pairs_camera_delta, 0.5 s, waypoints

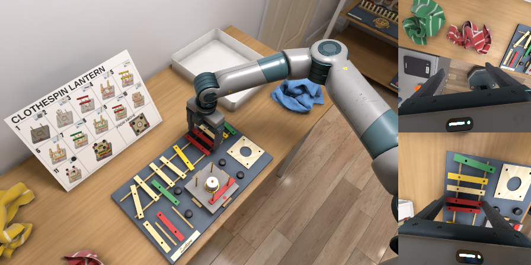R 16 15 1016, -3 56 83, 72 59 -37, 114. L -287 366 461, -3 56 83, 37 -77 53, 128. Base. Camera 898, 3 -56 -83

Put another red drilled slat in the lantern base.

R: position x=-1 y=+20 z=-126 rotation rx=+1.1 ry=-25.1 rz=-37.7 grip=-10 | L: position x=+1 y=+0 z=-1 rotation rx=+0.1 ry=+0.0 rz=+0.0 | base forward=+0 left=+0 turn_left=+0.0
